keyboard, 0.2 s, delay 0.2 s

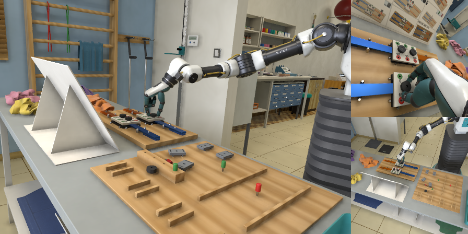R -78 254 1067, 0 100 0, -99 0 -16, 13, tips 14 26 125, 15 65 126, 7 44 69, -10 42 62, -22 41 56. Base. Camera 315, 2 24 97, 100 -7 0

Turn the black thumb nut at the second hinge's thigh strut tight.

> x2 thumb -12 5 0 index 10 -4 0
